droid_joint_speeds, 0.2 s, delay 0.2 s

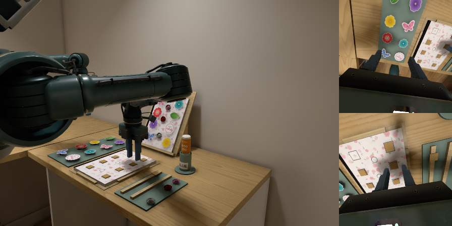R joints 95 24 -110 97 -88 71 -107, 450 -71 48, 1 0 -100, -1 -100 0, 33. L joints 100 51 -91 112 -82 94 -119, 419 205 182, 0 0 -100, -1 -100 0, 72. Torso joints 361. Base. Camera -149 -717 419, 76 61 -23, 63 -78 2

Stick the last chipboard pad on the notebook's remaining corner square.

[-0.02, 0.54, -0.08, 0.13, -0.10, -0.04, -0.38, 0.70, 0.00, 0.00, 0.00, -0.01, 0.00, 0.00, -0.01, 0.35, 0.000, 0.000, 0.000, 0.00]
